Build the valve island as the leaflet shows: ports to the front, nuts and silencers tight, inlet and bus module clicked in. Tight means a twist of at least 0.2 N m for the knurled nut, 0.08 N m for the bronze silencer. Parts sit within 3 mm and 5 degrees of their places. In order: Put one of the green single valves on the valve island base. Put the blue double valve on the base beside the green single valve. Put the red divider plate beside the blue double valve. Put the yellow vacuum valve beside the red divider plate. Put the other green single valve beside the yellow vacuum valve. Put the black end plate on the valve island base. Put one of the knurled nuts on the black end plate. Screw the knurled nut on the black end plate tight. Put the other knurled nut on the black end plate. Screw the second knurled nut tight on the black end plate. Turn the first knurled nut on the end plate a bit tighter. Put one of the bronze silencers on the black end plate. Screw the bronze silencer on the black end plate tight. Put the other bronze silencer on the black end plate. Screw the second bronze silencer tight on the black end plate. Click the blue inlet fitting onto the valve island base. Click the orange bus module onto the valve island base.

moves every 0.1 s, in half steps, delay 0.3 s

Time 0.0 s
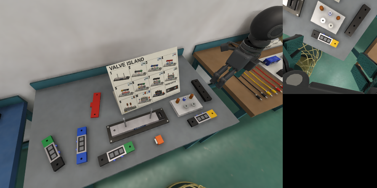C555 R591600343501600499585500553112e708557318

hold
R500496500
R500488500e500490500
R498478499e500476500
R499468497e500464500
R499458497e500460500
R498448499e498456499
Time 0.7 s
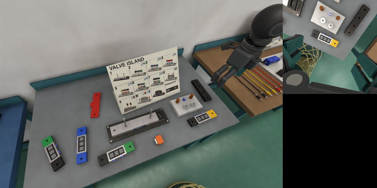C555 R591598343501600499585500552112e708557318

R498448499e498454499
R498454499e500456500
R500456500e500456500
R500456500e501456498
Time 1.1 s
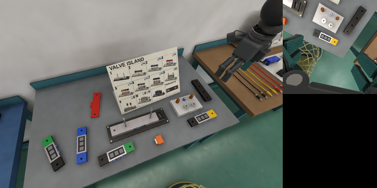C555 R591589343500600499585500552112e708548318

R498456499e500456500
R498456499e500458500
R498460499e500460500
R501464498e500462500
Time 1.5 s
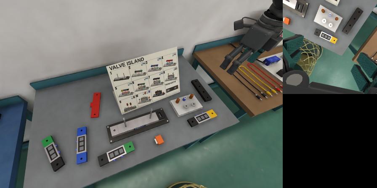C555 R591579343501600499585500552112e708538317

R501462498e500460500
R498458499e500458500
R498458499e500458500
R498458499e500458500
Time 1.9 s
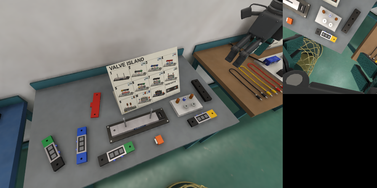C555 R591570343501600499585500552112e708529317

R500458500e500458500
R500458500e500458500
R498458499e500460500
R499460497e500462500
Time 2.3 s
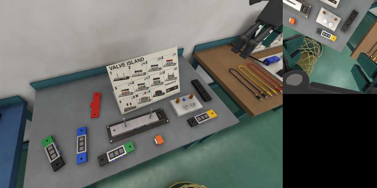C555 R591561343501600499585500552112e708520317

R499466497e501464503
R498476499e501470503
Re501484503
R500498500
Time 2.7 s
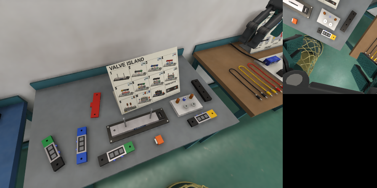C555 R591552343501600499585500552112e708511317

hold
hold
hold
hold
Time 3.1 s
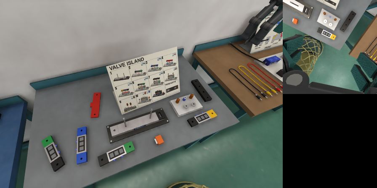C555 R591550343501600499585500552112e708507318

B494500495
B483500484
B476501476
B478500478
hold
